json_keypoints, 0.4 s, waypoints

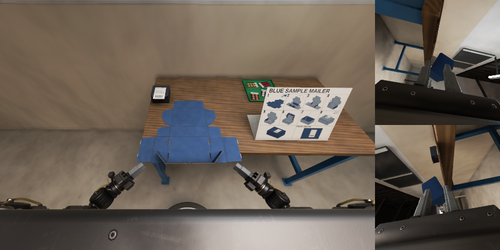R 359 -251 20, 71 71 1, 1 1 -100, 28. L 363 233 17, 70 -71 0, 0 0 100, 28. Base. Head 0 54. Camera 122 0 712, 59 0 -81, 0 -100 0
{"right": {"points": [274.7, -336.5, 18.6, 359.2, -251.6, 43.7, 359.7, -251.4, -4.0]}, "left": {"points": [278.9, 318.2, 17.3, 363.0, 232.6, 41.2, 363.1, 232.7, -6.5]}, "base": [0.0, 0.0, 0.000], "head": [-0.001, 0.944]}

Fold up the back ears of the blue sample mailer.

{"right": {"points": [309.9, -303.1, 4.2, 395.5, -218.7, 25.0, 395.3, -219.1, -18.7]}, "left": {"points": [311.5, 287.8, 2.7, 395.1, 201.4, 23.1, 394.8, 201.9, -20.7]}, "base": [0.1, 0.0, -0.001], "head": [-0.004, 0.944]}
